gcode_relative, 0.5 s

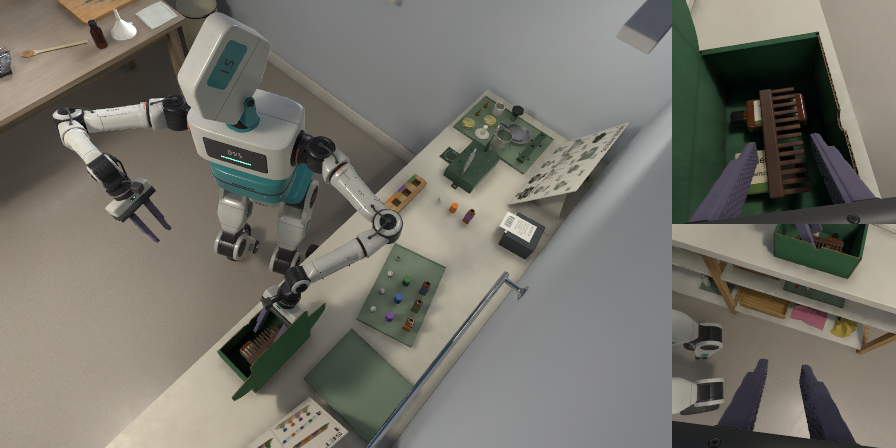R 412 -143 222, 12 45 -88, 97 -26 0, 39. L 564 247 51, 48 -22 -85, -42 -91 0, 65. Base. Camera 909 484 1487, -48 -9 -87, -30 95 7

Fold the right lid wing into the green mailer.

T2 G91 G1 X-2.4 Y-13.6 Z77.2 A0.6 B-0.6 C-3.4 S84.1
